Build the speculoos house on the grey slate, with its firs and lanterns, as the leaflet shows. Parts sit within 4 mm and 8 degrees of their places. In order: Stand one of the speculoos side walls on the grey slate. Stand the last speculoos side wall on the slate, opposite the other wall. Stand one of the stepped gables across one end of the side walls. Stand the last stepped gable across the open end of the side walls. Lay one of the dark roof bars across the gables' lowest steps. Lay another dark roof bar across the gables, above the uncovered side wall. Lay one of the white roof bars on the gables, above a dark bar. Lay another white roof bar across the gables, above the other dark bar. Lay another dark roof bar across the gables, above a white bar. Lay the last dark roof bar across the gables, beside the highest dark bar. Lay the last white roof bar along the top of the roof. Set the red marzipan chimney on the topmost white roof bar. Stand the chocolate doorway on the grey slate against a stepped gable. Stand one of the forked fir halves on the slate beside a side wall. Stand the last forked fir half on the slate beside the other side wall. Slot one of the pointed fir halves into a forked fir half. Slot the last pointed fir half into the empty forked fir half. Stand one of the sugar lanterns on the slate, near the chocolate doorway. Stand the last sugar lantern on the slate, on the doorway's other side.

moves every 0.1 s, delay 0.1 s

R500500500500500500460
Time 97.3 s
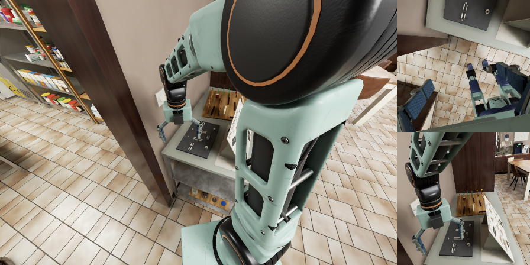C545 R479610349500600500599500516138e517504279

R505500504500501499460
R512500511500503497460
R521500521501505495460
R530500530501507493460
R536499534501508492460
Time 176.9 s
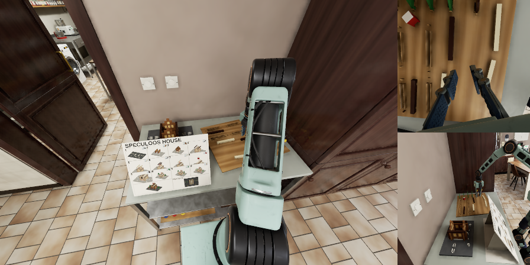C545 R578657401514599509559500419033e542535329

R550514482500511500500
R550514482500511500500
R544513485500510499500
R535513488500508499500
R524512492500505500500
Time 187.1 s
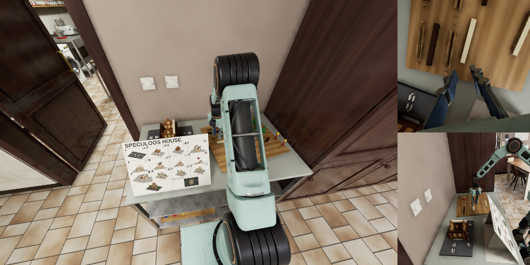C545 R531658402512599512568500427033e519531327

R547509472499519500500
R547509471499519500500
R546509472500519499500
R546510472500519499500
R538510477500516500500
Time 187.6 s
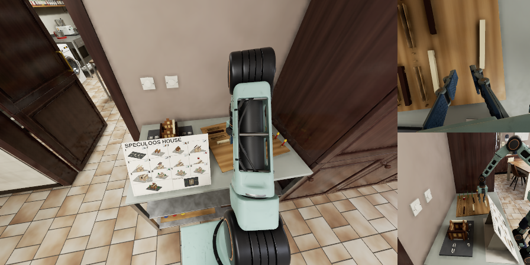C545 R557663387516599507538500407033e527529326

R530511482499512500500
R518510490499507500500
R509508495500503499500
hold
R501501499
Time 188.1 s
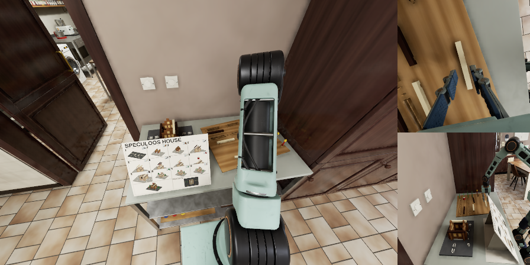C545 R571668379517599503519500402033e533531327

hold
hold
R501507500
R503515500
R504519501
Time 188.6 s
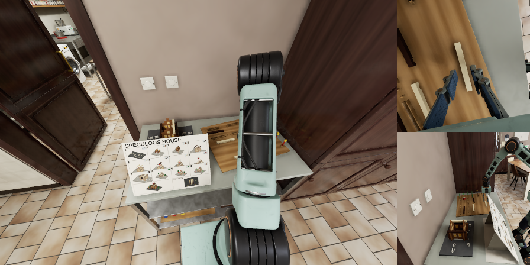C545 R572670378517598503519500402033e533532328

R503519501
R502514501
R501509500
R500504500
hold
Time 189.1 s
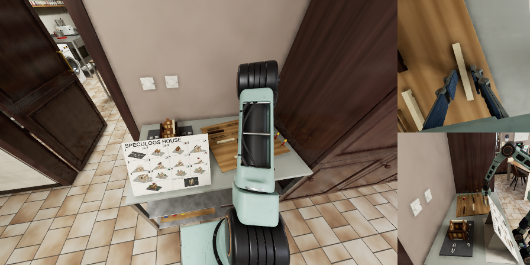C545 R573678378517598503519500402033e535537333

R500500500
R500500500500500500475
hold
hold
hold
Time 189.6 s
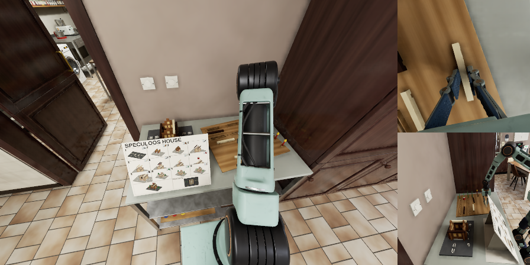C545 R573678379517598503519500402015e535538333

hold
hold
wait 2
R495492503500498500500
R487485507500496500500
R472482513500491500500
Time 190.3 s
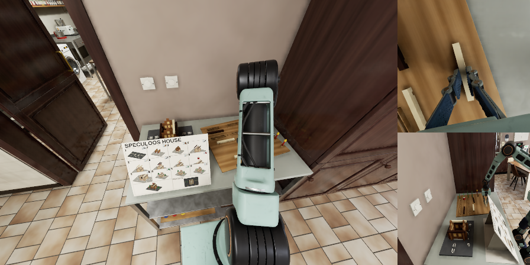C545 R571676379517598504521500402014e534537332

R460483519499487500500e484491494
R454484523499484500500e483493495
R454485523500484500500
R453486523500484501500
R452485523500484501500
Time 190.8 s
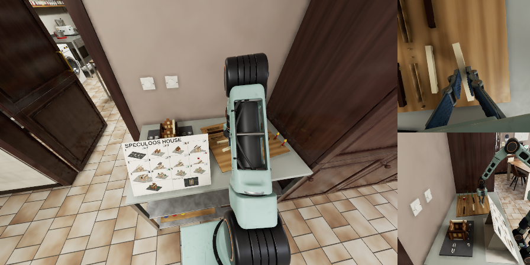C545 R549668390516598507546499411014e525533329

R452485523500484500500
R452485522500484500500
R452486521500484501500
R452486521500484501500
R450485519501484500500
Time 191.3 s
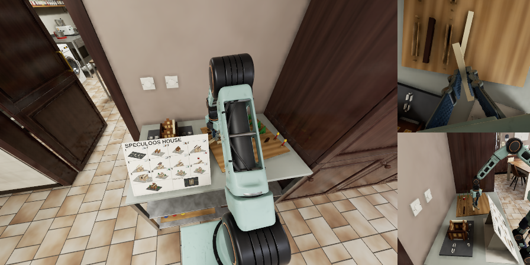C545 R523660402512599511570499429014e516532328

R450484518501484500500
R449484516500483500500
R451485515500484500500
R451485513500485501500
R449483512500484501500
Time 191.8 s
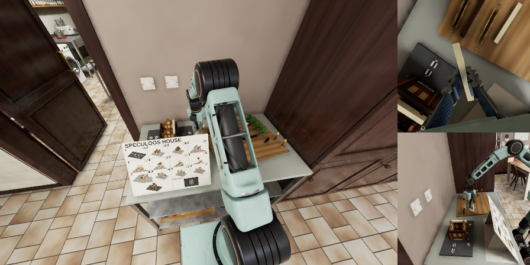C545 R496651411508599514588499453014e508535328

R449483510500484500500
R449483508500484500500
R449484506501485501500
R448484505501484501500
R447485505500484500500
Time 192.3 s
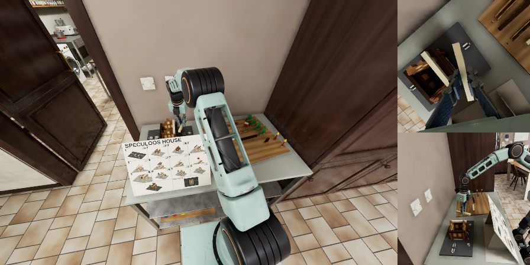C545 R468642416503599516598500482014e500540330

R447488504500484500500
R447494504500484501500
R449500504500484501500
R460510504501487500500
R473518502501492500500
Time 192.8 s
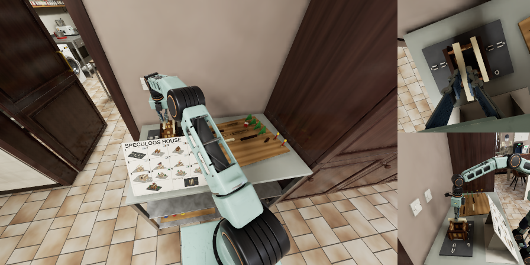C545 R440638418498599515599500512014e489554333

R486516501501496501500
R496511501
hold
hold
hold
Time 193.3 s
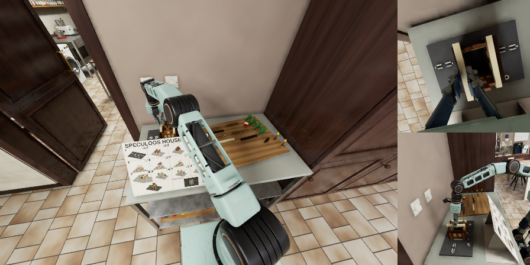C545 R435645418497599516599500517014e485561334

R500500500
R500501500
R502505500
R504509500500500499500
R504511501
R501510501
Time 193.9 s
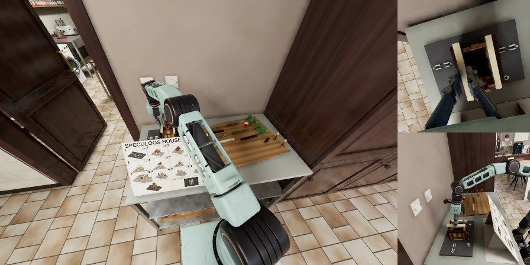C545 R436647418498599516599499517014e485561335

R500509500
R500508500
R500507500
R500506500
hold
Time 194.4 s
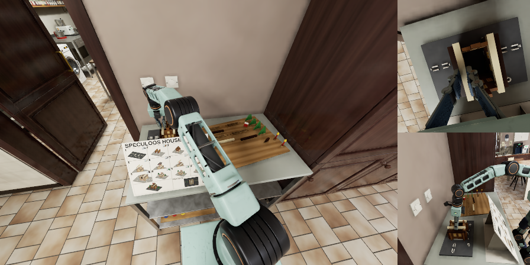C545 R436652418498599516599499517014e485563335

hold
hold
hold
hold
R500500500500500500513
hold
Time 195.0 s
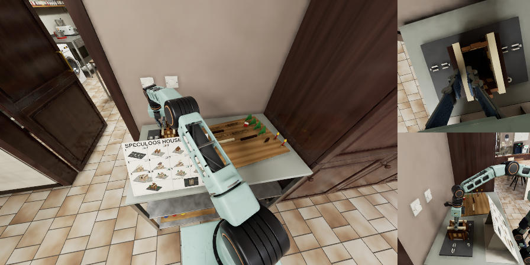C545 R436652418498599516599499517014e485563335

hold
hold
hold
R501492499
R503482498500500500506
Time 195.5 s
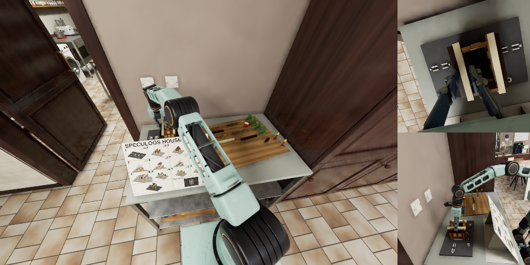C545 R436652418498599516599499517027e485563335

R518477498500504500500
R536480500500510500500
R548487501500514500500
R552494501499514500500
R554499501499515500500
